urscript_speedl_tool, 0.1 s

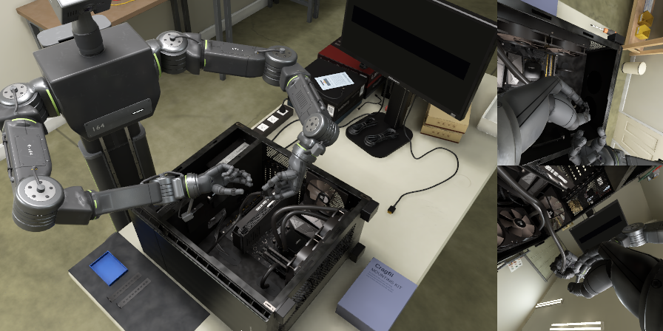R -32 821 695, 87 -22 -45, 48 16 86, 28, tips 13 19 104, 20 60 106, 5 59 105, -8 34 55, -18 32 50. L 28 825 679, -92 16 -35, -28 -90 33, 5, tips 13 -26 104, 14 -50 105, 6 -38 52, -9 -36 47, -18 -35 43. Base. Camera 1169, -2 73 68, 100 2 0

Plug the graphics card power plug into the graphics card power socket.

speedl(in_tool([0.005, 0.005, 0.010, 0.04, -0.07, -0.05]), a=5) # right
rq_move(171) # right
set_thumb([0.000, 0.010, 0.000]) # right
set_index([0.000, -0.016, 0.000]) # right
set_middle([0.000, -0.021, 0.001]) # right
set_ring([0.000, 0.000, 0.000]) # right
set_little([0.000, 0.000, 0.000]) # right
speedl(in_tool([0.000, 0.000, 0.000, 0.00, 0.00, 0.00]), a=5) # left
rq_move(255) # left
set_thumb([0.000, 0.000, 0.000]) # left
set_index([0.000, 0.000, 0.000]) # left
set_middle([0.000, 0.000, 0.000]) # left
set_ring([0.000, 0.000, 0.000]) # left
set_little([0.000, 0.000, 0.000]) # left
set_base([0.000, 0.000, 0.00])
